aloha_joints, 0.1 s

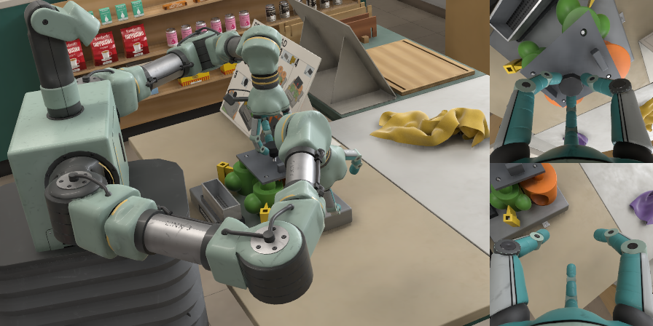R joints 88 45 -77 119 -117 74 -80, 500 -66 210, 32 55 -77, 74 -65 -16, 77, tips 0 -46 147, 41 24 147, -40 23 147. L joints 86 46 -71 118 -134 134 121, 428 214 172, 0 0 -100, -13 99 0, 34, tips 0 25 146, 22 -12 146, -22 -13 146. Torso joints 339. Base. Camera 231 -1276 950, 8 88 -48, 98 -15 -12
[1.496, 0.805, -1.234, 2.067, -2.347, 2.330, 2.106, 0.24, 0.000, 0.025, 0.146, 0.022, -0.012, 0.146, -0.022, -0.013, 0.146, 1.533, 0.777, -1.339, 2.082, -2.042, 1.292, -1.393, 0.54, 0.000, -0.046, 0.147, 0.041, 0.024, 0.147, -0.040, 0.023, 0.147, 0.339, 0.000, 0.000, 0.000]

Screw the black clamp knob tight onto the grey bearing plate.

[1.481, 0.808, -1.235, 2.073, -2.353, 2.320, 2.112, 0.13, 0.000, 0.016, 0.143, 0.011, -0.006, 0.142, -0.011, -0.006, 0.141, 1.533, 0.777, -1.339, 2.082, -2.042, 1.292, -1.393, 0.54, 0.000, -0.046, 0.147, 0.040, 0.023, 0.147, -0.040, 0.023, 0.147, 0.339, 0.000, 0.000, 0.000]
